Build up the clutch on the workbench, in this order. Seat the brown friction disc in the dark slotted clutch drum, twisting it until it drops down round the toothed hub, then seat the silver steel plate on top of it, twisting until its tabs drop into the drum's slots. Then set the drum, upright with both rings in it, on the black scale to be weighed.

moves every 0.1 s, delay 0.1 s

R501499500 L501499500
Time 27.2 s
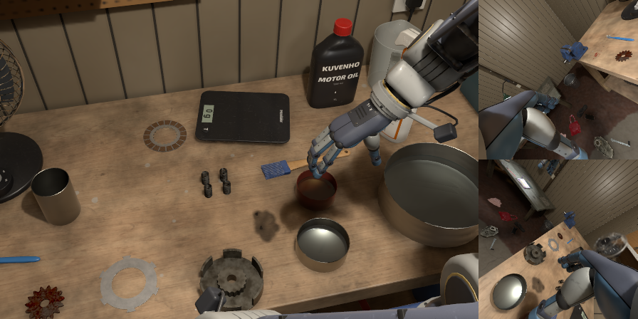C548 R543653382500600500402500479081t513490603i518589604m503590605r489590602e575546337 L474646284500600500598500522081t513510603i518411604m503411605r489410602e561550262

Rm500499500
Ri498500500m500484499r500491501
Ri496500500m500463488r500464495
Ri496500500m501453468r502446473
Ri497500500m502464463r502456456
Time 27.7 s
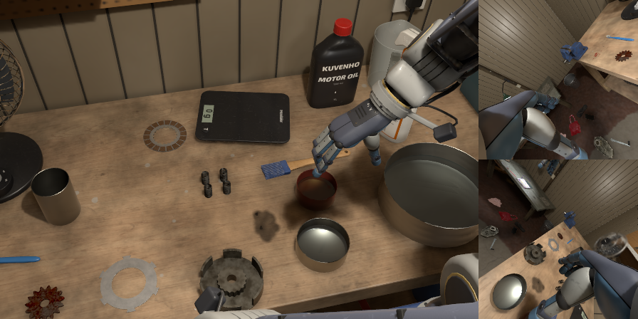C548 R543653382500600500402500478074t513490603i515589604m503563600r489566601e575546337 L474646284500600500598500522081t513510603i518411604m503411605r489410602e561550262

Rm502483473r502479460
Rm501496488
Rm500498494
Rt500501500i500499500m500500496r500501497
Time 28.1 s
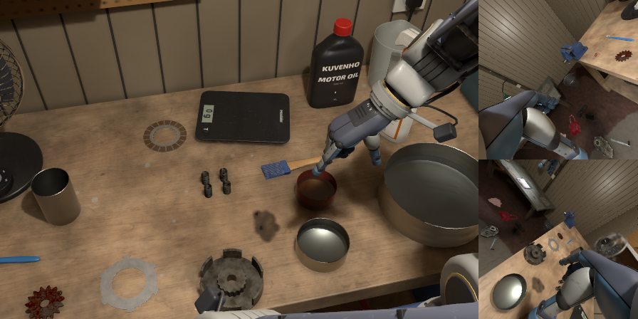C548 R543653382500600500402500478061t513490603i513589604m505537566r491533557e575546337 L474646284500600500598500522081t513510603i518411604m503411605r489410602e561550262

R496502505500501500500t500508501i499491500m500500497
R487507513500503500500t500512496i500487494
R476512523500505501500t500515490i500485488
R467516532500507501500t500513487i500489488
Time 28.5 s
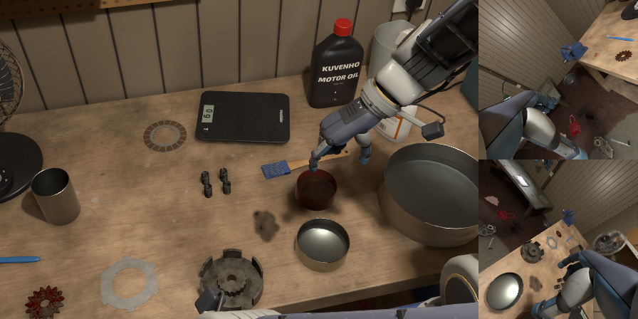C548 R539655386500600500402500481045t513500603i513576602m505537563r491534555e574547340 L474646284500600500598500522081t513510603i518411604m503411605r489410602e561550262

R463518536500508500500t500511490i500490493
R462519537501508500500t500509495i500495498
R462518537501508501500t500505499i501495498m500500499r500500499
R461518537500509501500t501505499i501496499r500499500
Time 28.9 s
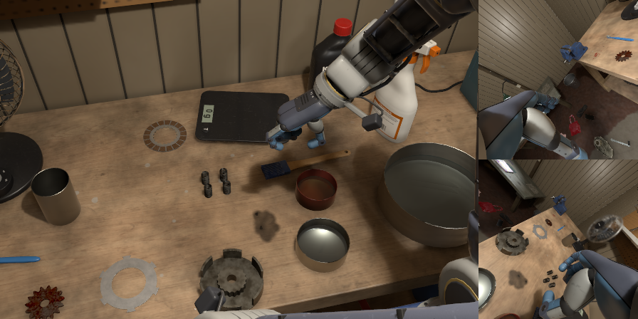C548 R522663401500600500400500493025t513513591i513565592m505537563r491534555e567554355 L474646284500600500598500522081t513510603i518411604m503411605r489410602e561550262

R461518537500509501500t500507498i501492498m500500499r500500499
R462519538501508501500t501514495i502486495m500500497r500500498
R462519538501508501500t500500499i500497500m500500501r501500500
R462518537501508501500t500496501i499505502r500500501
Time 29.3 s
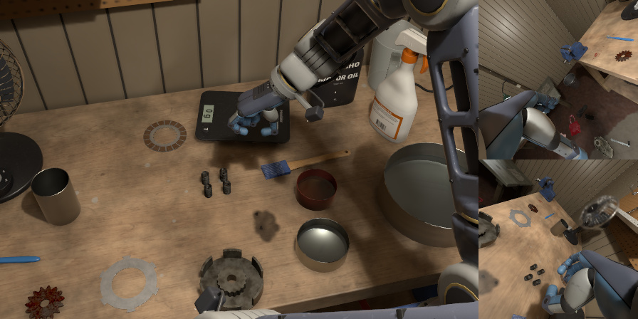C548 R505672418499600500400499505010t514523588i515554588m505537560r491534554e557564369 L474646284500600500598500522081t513510603i518411604m503411605r489410602e561550262

R462518537501508501500m500500502
R462518538501509501500
R462518538501509501500
R462518538501508500500
